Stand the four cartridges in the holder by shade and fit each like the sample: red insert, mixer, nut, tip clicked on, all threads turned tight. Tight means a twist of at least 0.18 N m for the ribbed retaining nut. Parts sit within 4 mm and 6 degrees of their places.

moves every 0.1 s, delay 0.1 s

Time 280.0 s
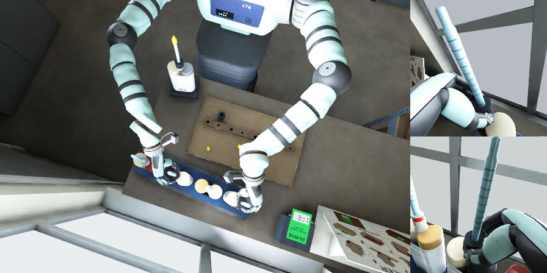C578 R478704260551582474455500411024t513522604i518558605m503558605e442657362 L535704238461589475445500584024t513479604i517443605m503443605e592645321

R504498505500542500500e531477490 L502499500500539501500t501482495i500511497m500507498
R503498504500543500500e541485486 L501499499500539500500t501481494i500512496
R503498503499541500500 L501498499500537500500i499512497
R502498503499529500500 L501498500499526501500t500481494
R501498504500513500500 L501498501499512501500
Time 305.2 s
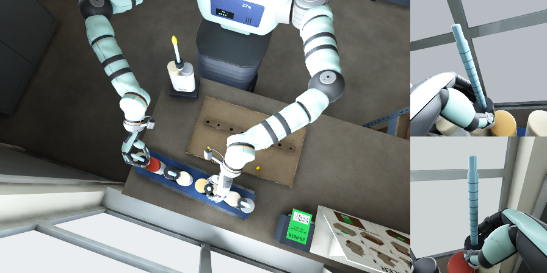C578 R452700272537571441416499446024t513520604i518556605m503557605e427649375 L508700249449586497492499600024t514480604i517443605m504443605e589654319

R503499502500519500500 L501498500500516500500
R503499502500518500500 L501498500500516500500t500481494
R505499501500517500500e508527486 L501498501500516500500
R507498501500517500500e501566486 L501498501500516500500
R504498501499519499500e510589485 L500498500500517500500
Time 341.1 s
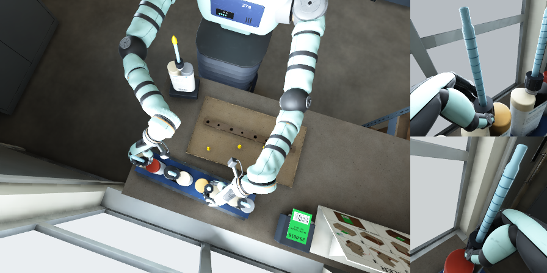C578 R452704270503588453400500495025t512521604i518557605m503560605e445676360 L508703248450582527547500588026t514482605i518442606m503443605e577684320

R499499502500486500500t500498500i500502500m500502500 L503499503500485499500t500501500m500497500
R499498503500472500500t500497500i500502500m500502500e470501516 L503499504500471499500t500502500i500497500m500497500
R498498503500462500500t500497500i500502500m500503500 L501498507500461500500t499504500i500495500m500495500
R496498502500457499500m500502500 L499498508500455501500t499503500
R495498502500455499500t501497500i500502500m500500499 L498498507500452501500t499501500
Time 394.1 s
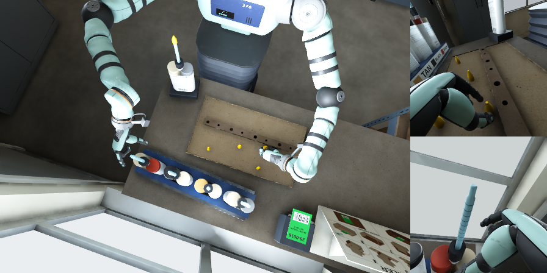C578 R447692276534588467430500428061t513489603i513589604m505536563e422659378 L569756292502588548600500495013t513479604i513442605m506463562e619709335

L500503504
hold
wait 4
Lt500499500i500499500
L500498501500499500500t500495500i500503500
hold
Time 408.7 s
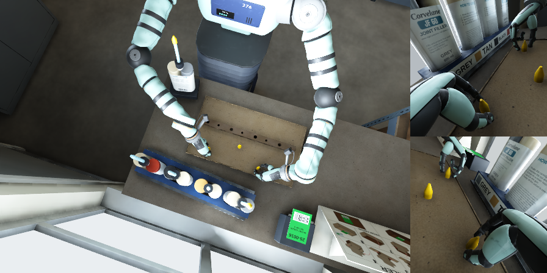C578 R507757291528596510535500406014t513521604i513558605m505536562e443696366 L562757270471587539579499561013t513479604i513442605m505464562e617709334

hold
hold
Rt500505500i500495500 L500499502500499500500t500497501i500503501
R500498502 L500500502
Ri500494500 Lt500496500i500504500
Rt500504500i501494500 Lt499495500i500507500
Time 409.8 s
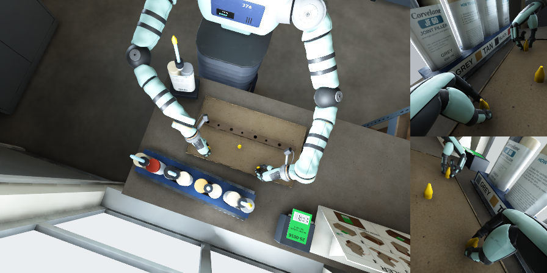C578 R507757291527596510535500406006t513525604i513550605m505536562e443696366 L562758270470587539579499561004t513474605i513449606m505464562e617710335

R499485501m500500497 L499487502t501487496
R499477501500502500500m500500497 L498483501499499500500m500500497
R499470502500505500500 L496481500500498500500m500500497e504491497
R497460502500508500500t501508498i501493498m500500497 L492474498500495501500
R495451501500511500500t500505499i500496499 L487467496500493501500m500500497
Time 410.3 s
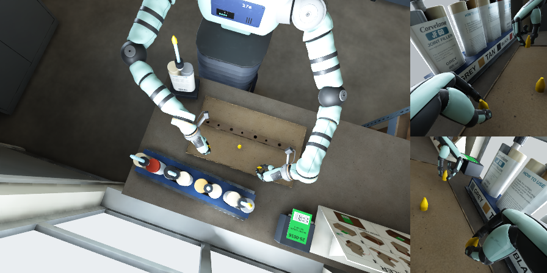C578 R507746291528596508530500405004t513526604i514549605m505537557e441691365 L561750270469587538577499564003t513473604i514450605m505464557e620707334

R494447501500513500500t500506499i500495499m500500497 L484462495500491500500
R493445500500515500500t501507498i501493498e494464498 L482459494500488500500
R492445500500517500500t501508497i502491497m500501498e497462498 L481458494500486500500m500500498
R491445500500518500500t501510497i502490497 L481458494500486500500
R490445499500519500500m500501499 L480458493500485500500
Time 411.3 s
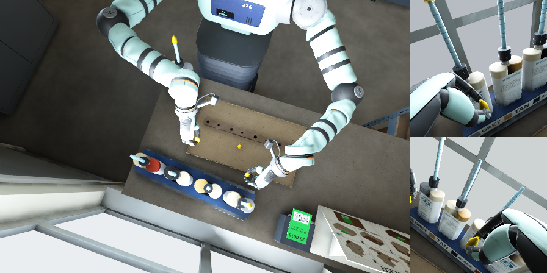C578 R496688288527596489464499407005t513526604i513549605m505538553e437653366 L540708260454587517534500594004t513473604i514450605m506463553e621686327

R473453494500521500500 L478459493500483500500
R468457493500521500500 L478459493500483500500
R462464491500520500500 L478460493500483500500
R457471489500519501500 L478460493500484500500
R453478488500518501500 L477460493500485500500
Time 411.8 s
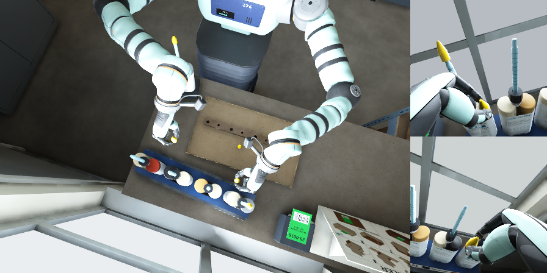C578 R476665282521596479429500430005t513526604i513549605m505538553e442637369 L527684254451587501500499600004t513473604i514450605m506463553e606670320

R451483487499516501500 L477460492499485500500t502487496
R452485487499515501500 L477461492499487500500
R455486488499513501500 L477463493500489500500
R465492491499510500500 L480468494500491500500
R475500494500506501500 L483476495499493500500
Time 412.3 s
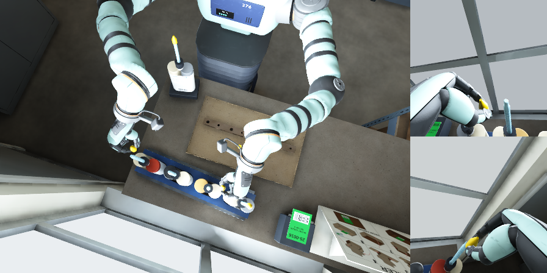C578 R452657274515595474413501451005t513526604i513549605m505538553e446636367 L515665249452587490478499597004t513473604i514450605m506463553e586656319

R486510498500504501500 L489488497499496500500
R496516500499503501500 L494498499499498500500
R500511501 L498500500
hold
R501499502
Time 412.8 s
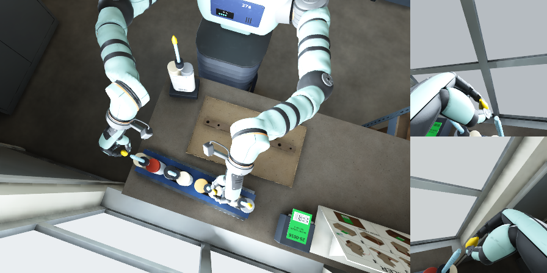C578 R448662273513596473411499455005t513526604i513549605m505538553e444639367 L511662247453587487473500596004t513473604i514450605m506463553e580654320

L501499502
hold
hold
R501499501 L501499502
hold
R501499502 L502499502
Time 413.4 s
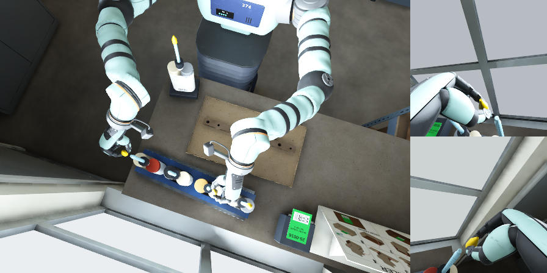C578 R448663273513596473411499455005t513526604i513549605m505538553e444639367 L512663247453587487474500596004t513473604i514450605m506463553e580654320

L501499502
hold
hold
R504499501502501498500 L496500504502500500500
R507500499503500496500 L492501506503500500500
R507501498502500496500 L491501507503500500500
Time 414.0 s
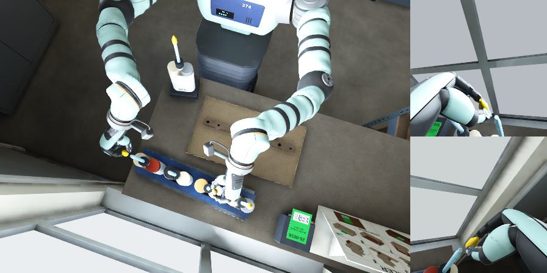C578 R449663273514596474411501455005t513526604i513549605m505538553e445639366 L511663247453588488474499596004t513473604i514450605m506463553e579654320

R506501499502500496500 L492501506503500500500
R504502501 L495502505
R501503502 L499503503
Lt503487496i501511496
hold
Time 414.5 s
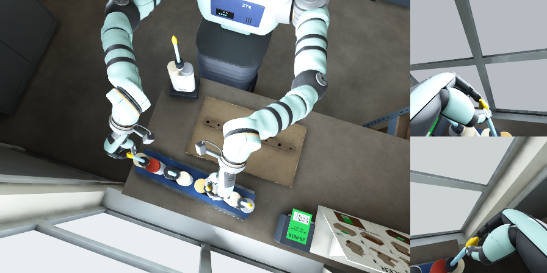C578 R451665272519596478411507455005t513526604i513549605m505538553e448640364 L507665249453588492473495596004t513473604i514450605m506463553e576654320

hold
R501499502
hold
hold
L501498502
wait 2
R501501502 L501499503499500499500t500488496
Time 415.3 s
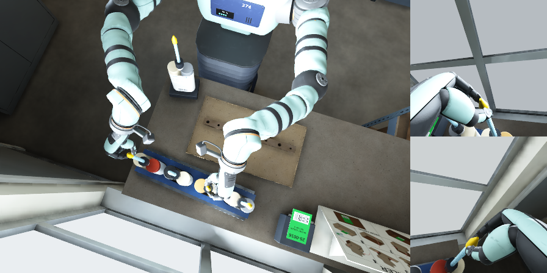C578 R451665272519596478411507455005t513526604i513549605m505538553e448640364 L508665249453588492473495596003t515473604i513450605m506463553e576654320

R500503502 L501500503497500498500
R500502502 L501502502
L500503502
R501499502
L501500502
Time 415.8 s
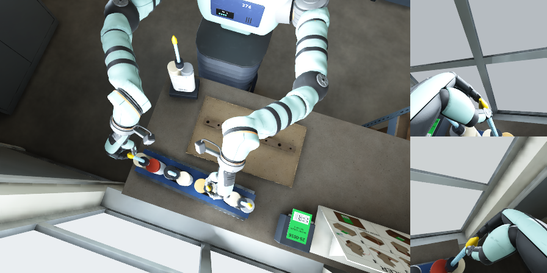C578 R451666272519596478411507455005t513526604i513549605m505538553e448641364 L507666249455589489473498596003t514472604i513450605m506463553e577655320

hold
hold
R501501502 L501501501
R501502502 L501503501
R500502502 L501503502
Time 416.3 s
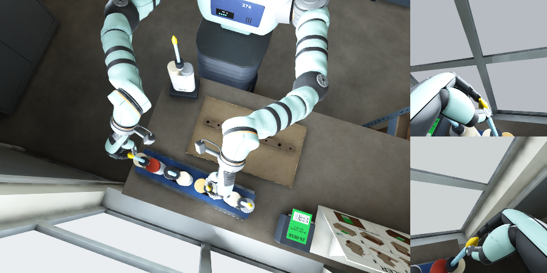C578 R451666272519596477411507455005t513527604i513549605m505538553e448641364 L508667249455589489473498596003t514472604i513450605m506463553e577655320

R500503501 L500504502
hold
Lt498489496
R501501501 L500501500
R501500501 L500500500
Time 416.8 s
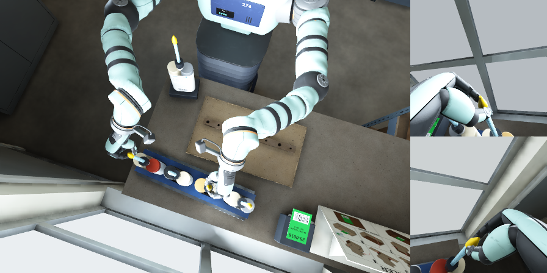C578 R451667272519596477411507455004t514526604i513549605m505538553e447641364 L508668250455588489473498596002t515472604i513450605m506463553e578656319

R501499501
L501500501
hold
hold
R501501501 L501502501
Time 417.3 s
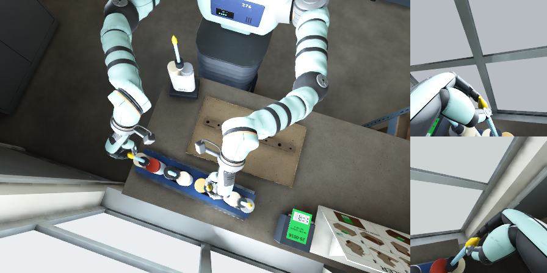C578 R451667272519596477411507455005t513526604i513549605m505538553e447641364 L508667250455589489473498596003t515472604i513450605m506463553e577656319

R501502501 L501503501
R501503501 L500504501
R501504501 L500504501
hold
hold
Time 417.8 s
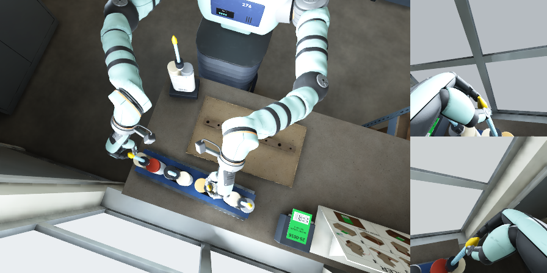C578 R451667272519596477411507455004t514526604i513549605m505538553e447642364 L508668250455588489473498596002t514472604i513450605m506463553e578656319

R501500500 L501501500
R501499500 L501499501
Lt498490497i502512496
hold
R501499502
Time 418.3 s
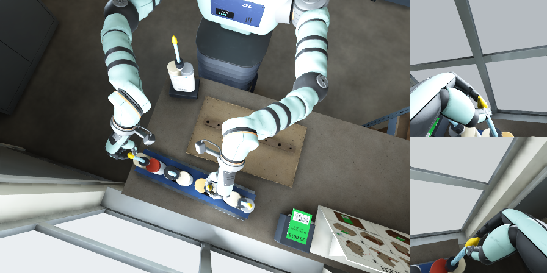C578 R451667272519596477411507455005t513526604i513549605m505538553e447642364 L508668250455589489473498596002t514472604i513450605m506463553e578656319

hold
hold
L500501501
L500503501
L501503501
L501504501
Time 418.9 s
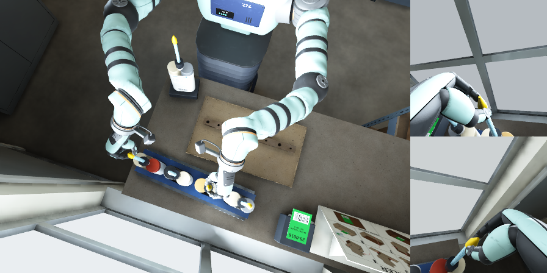C578 R451667272519596477411507455005t514526604i513549605m505538553e447641364 L508668250455588489473498596002t514472604i513451605m506463553e578656319

hold
hold
R501499501 L501500501
L501498501
hold
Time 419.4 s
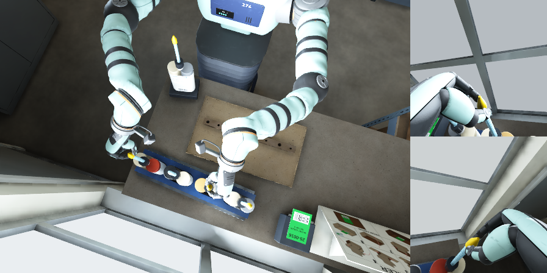C578 R451667272519596477411507455005t514526604i513549605m505538553e447642364 L508669250455589489473498596002t514472604i513452605m506463553e578656319

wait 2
Lt499494498i501505498
Lt501500500i500501500
Lt500501500i500499500
Lt500502500i500499500
Lt499502500i500498500
L502497502t499502500i499498500
L506489503t499506500i499492500m500500503
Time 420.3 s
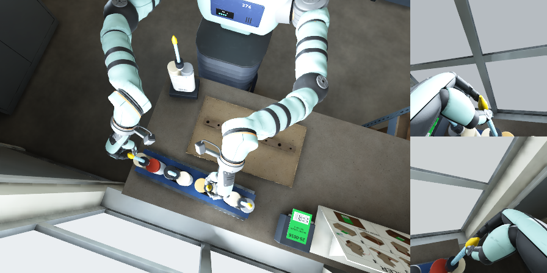C578 R451667272519596478411507455005t513526604i513549605m505538553e447641364 L508669249455589490473498596007t514475604i513448605m506463553e578656319

L510481505t499505500i500492499m500500504
L514484507499501500500t499502500m500502505
L517494509500503501500i500498500m500501505
L520512512501506502500i500501500m500500505
L522527516501510502500e541522497
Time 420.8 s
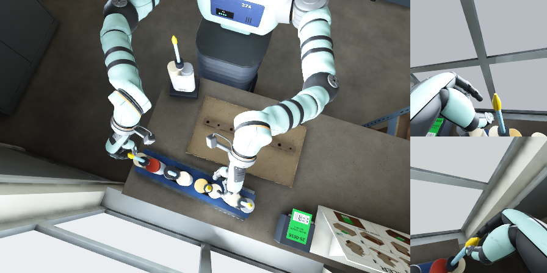C578 R451667272519596477411507455005t513526604i513549605m505538553e447641364 L515666253453588491478498598014t513479604i513441605m506464560e588657318

Re504499498 L524538518501514503500i500501500
L525544519501517504500
L524547520502519504500t500501500m500500501
L523548519502521504500
L521548519502522505500
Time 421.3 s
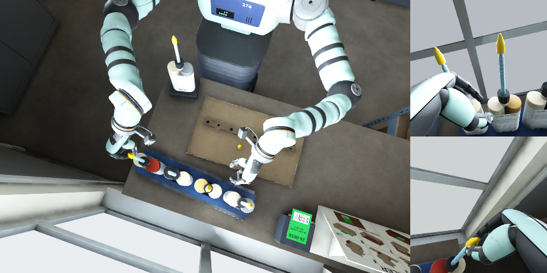C578 R451667272519596478411507455005t513527604i513549605m505538553e447641364 L528690264447585509510496599014t513479604i513442605m506463562e613675322

L521548518502523505500
L520548518502523505500
L519549518502523505500
Rt501512496i502490497 L519549519501523505500
L518548519501522505500
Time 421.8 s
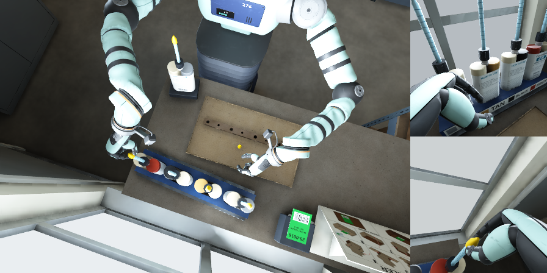C578 R451667272519596478411507455005t513527604i513549605m505538553e447641364 L539717275449579534551496586014t513480604i513442605m506463562e625694331

L516548519501520504500
L515549519501519503500
L513547520501517503500
L511544520501514502500
L505535517500509501500
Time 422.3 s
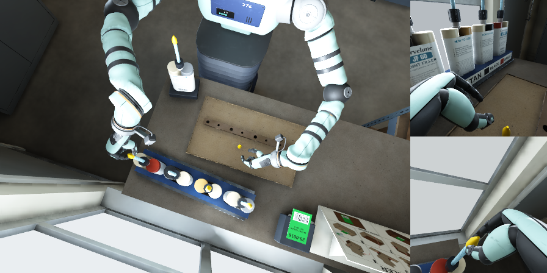C578 R451667272519596478411507455004t514528604i514550606m505538553e447641364 L547743285458575551576499565014t513480604i513442605m506463562e624709338

L500524513500505501500
L499512508500503500500
hold
hold
hold
hold
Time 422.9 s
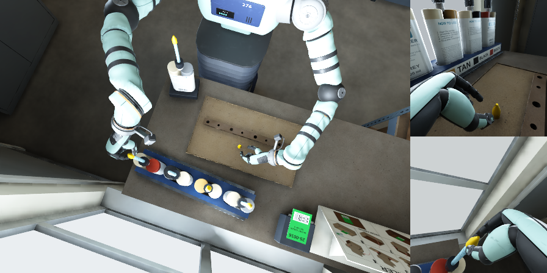C578 R451667272519596478411507455004t514528604i514550606m505538553e447641364 L547750289460574553580500560014t513480604i513442605m506463562e623713340

hold
L499498500
hold
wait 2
L496504505
L493510510500499501500
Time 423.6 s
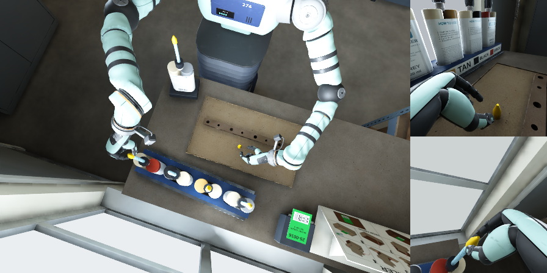C578 R451667272519596478411507455004t514528604i514550606m505538553e447641364 L546750289460575553580500561014t513480604i513442605m506463562e622713340

L492512511
L493511510500500500500
L494509509
L496507507
hold
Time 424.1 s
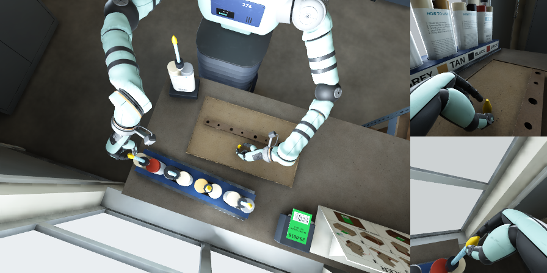C578 R451667272519596478411507455004t514528604i514550606m505538553e447641364 L543757293459574553579500561014t513480604i513442605m506463562e622717342

L499499502
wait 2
Rt500508498i501491497 Lt500498500i500501500
Rt500503499i500497499 Lt500496500i500503500
Rt500499500i500501500 Lt500496500i500503500
Rt500499500i500501500 Lt500496500i500503500
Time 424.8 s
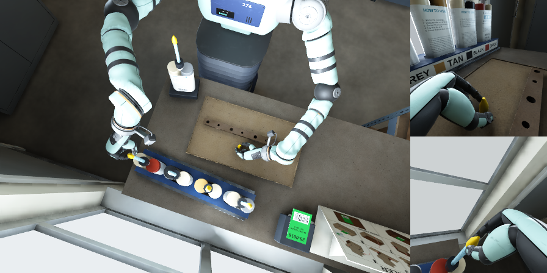C578 R451667272519596478411507455005t513527604i513551606m505538553e447641364 L542758294459574553579500561010t513477604i513444605m506463562e621717343

Rt500498500i500502500 Lt500497500i500503500
R500498502t500498500i500502500 Lt500497500i500503500
R499493503t500495500i500506499m500500501 Lt500497500i500504500
R498487505m500501503 Lt500497500
R498483507m500500504 L500492501t500501500i500499500
R498480509i499501500m500500505 L499485501t500496499i501504499m500500499
